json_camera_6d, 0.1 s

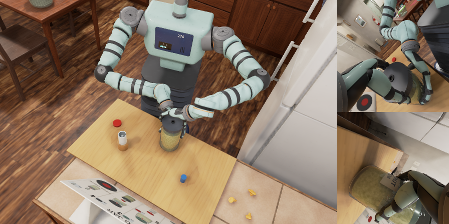R 14 97 1123, -26 93 -27, 97 25 -8, 81, tips 12 -12 103, 17 88 104, 3 87 106. L 25 48 1054, -11 62 77, 91 38 -17, 81, tips 16 5 104, 17 -96 100, 1 -93 103. Base. Camera 1930, 10 -63 -77
{"right": {"position": [0.014, 0.097, 1.123], "rotation": [0.008, 0.277, 0.961, 0.966, 0.245, -0.079], "gripper": 0.081, "thumb": [0.012, -0.012, 0.103], "index": [0.017, 0.088, 0.104], "middle": [0.003, 0.087, 0.106]}, "left": {"position": [0.025, 0.048, 1.054], "rotation": [0.396, -0.687, 0.609, 0.911, 0.377, -0.168], "gripper": 0.081, "thumb": [0.016, 0.005, 0.104], "index": [0.017, -0.096, 0.100], "middle": [0.001, -0.093, 0.103]}, "base": [0.000, 0.000, 0.000]}

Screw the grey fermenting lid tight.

{"right": {"position": [0.013, 0.098, 1.123], "rotation": [0.005, 0.276, 0.961, 0.967, 0.244, -0.075], "gripper": 0.072, "thumb": [0.011, 0.019, 0.106], "index": [0.016, 0.062, 0.108], "middle": [0.004, 0.070, 0.106]}, "left": {"position": [0.024, 0.048, 1.055], "rotation": [0.679, -0.526, 0.512, 0.726, 0.587, -0.360], "gripper": 0.071, "thumb": [0.015, -0.010, 0.105], "index": [0.018, -0.087, 0.104], "middle": [0.004, -0.081, 0.105]}, "base": [0.000, 0.000, 0.000]}
